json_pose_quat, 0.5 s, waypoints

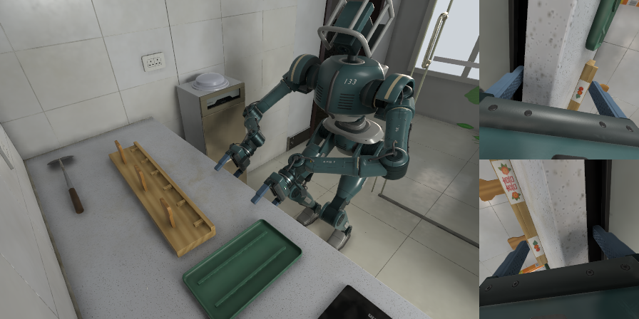R 640 -120 377, 90 5 -43, -43 -3 -90, 110. L 657 106 377, 90 0 -44, 44 1 90, 110. Base. Camera 1130 574 1057, -52 -63 -58, -75 66 -3
{"right": {"position": [0.640, -0.120, 0.377], "rotation": [0.386, -0.614, 0.581, -0.369], "gripper": 0.110}, "left": {"position": [0.657, 0.106, 0.377], "rotation": [0.375, 0.597, 0.604, 0.372], "gripper": 0.110}, "base": [0.000, 0.000, 0.000]}

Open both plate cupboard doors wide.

{"right": {"position": [0.591, -0.116, 0.367], "rotation": [0.388, -0.687, 0.532, -0.308]}, "left": {"position": [0.618, 0.106, 0.372], "rotation": [0.387, 0.653, 0.562, 0.329]}}
